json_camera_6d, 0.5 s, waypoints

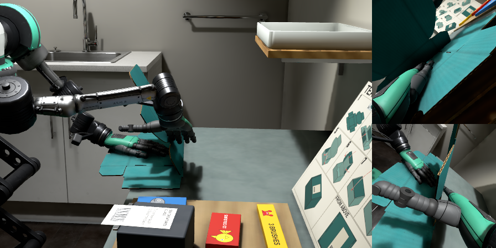R -44 89 1201, -1 97 24, 15 -23 96, 96, tips 122 1 32, 22 148 92, 5 153 102, -18 145 97, -40 121 88. L -135 140 1385, 42 89 15, -88 37 30, 30, tips 55 -104 74, 27 -144 97, 5 -154 102, -18 -145 98, -40 -123 85. Base. Camera 1245, 1 -97 -26
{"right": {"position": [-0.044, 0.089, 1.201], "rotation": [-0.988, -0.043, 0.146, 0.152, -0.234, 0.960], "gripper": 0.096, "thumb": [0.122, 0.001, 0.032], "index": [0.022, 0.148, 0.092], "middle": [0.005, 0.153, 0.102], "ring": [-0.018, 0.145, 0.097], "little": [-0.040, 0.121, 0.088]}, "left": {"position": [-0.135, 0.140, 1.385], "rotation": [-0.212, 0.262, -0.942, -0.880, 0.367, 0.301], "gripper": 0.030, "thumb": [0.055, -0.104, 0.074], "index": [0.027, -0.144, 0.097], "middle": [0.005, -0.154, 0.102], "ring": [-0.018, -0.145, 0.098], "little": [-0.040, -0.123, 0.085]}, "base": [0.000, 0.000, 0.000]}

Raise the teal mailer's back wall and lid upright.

{"right": {"position": [-0.071, 0.110, 1.210], "rotation": [-0.983, -0.049, 0.175, 0.180, -0.151, 0.972], "gripper": 0.096, "thumb": [0.122, 0.001, 0.032], "index": [0.027, 0.144, 0.097], "middle": [0.005, 0.153, 0.102], "ring": [-0.017, 0.145, 0.098], "little": [-0.040, 0.123, 0.085]}, "left": {"position": [-0.138, 0.153, 1.390], "rotation": [-0.217, 0.274, -0.937, -0.900, 0.316, 0.301], "gripper": 0.014, "thumb": [0.052, -0.105, 0.076], "index": [0.027, -0.136, 0.105], "middle": [0.006, -0.144, 0.111], "ring": [-0.016, -0.138, 0.104], "little": [-0.040, -0.123, 0.085]}, "base": [0.000, 0.000, 0.000]}
